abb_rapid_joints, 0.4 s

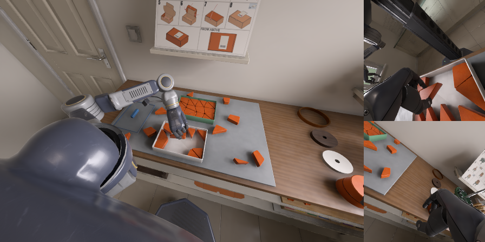R joints 103 82 -76 117 88 -69 3, 383 -378 171, 0 0 -100, 98 18 0, 21, tips 15 21 124, 15 72 126, 6 44 74, -10 40 66, -22 39 59. L joints 69 78 -88 98 119 -93 -112, 364 223 99, 17 -21 -96, 75 67 -1, 14, tips 15 -26 124, 15 -65 125, 7 -45 62, -10 -42 56, -22 -42 51. Torso joints 571. Base. Head 32 50. Camera 98 41 578, 54 34 -77, 53 -85 0
T_ROB_R: MoveAbsJ [102.9,82.5,-76.0,116.5,87.8,-68.9,2.6], vmax, fine, tool0;
T_ROB_R: g_MoveTo 21.5;
T_ROB_R: Set_thumb [15.2,21.4,124.1];
T_ROB_R: Set_index [15.5,72.2,125.7];
T_ROB_R: Set_middle [6.1,43.6,74.3];
T_ROB_R: Set_ring [-9.7,40.0,66.1];
T_ROB_R: Set_little [-21.6,38.9,59.3];
T_ROB_L: MoveAbsJ [68.7,77.7,-87.6,97.9,118.6,-93.3,-112.3], vmax, fine, tool0;
T_ROB_L: g_MoveTo 14.4;
T_ROB_L: Set_thumb [15.3,-25.6,124.1];
T_ROB_L: Set_index [15.2,-64.7,125.3];
T_ROB_L: Set_middle [6.9,-45.2,62.1];
T_ROB_L: Set_ring [-9.9,-42.0,56.2];
T_ROB_L: Set_little [-22.2,-42.1,51.0];
Set_torso [570.8];
Set_base [0.0,0.0,0.0];
Set_head [32.3,50.0];

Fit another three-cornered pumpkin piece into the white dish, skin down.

T_ROB_R: g_MoveTo 20.9;
T_ROB_R: Set_thumb [15.3,21.3,124.1];
T_ROB_R: Set_index [15.4,72.8,124.9];
T_ROB_R: Set_middle [6.0,43.1,74.4];
T_ROB_R: Set_ring [-9.8,40.0,65.9];
T_ROB_R: Set_little [-21.3,39.0,58.9];
T_ROB_L: MoveAbsJ [65.0,77.4,-88.2,101.9,117.5,-95.1,-113.6], vmax, fine, tool0;
T_ROB_L: g_MoveTo 0.0;
T_ROB_L: Set_thumb [16.1,-35.9,121.9];
T_ROB_L: Set_index [16.7,-54.2,122.3];
T_ROB_L: Set_middle [6.9,-45.3,62.1];
T_ROB_L: Set_ring [-9.9,-42.1,56.1];
T_ROB_L: Set_little [-21.9,-42.1,50.9];
Set_head [32.4,50.0];
